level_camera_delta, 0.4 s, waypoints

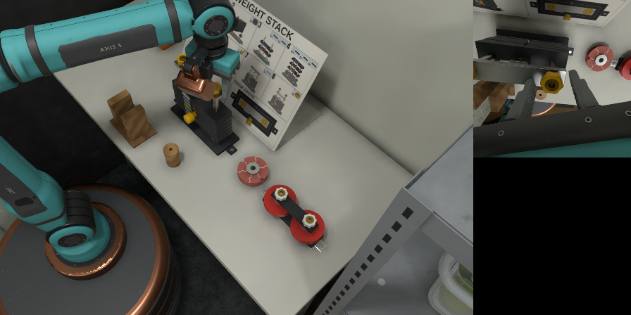R -53 786 671, 0 100 1, 88 0 -47, 49. Camera 1001, 0 85 52, 100 0 0

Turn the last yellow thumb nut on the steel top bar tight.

R500490500500501500501
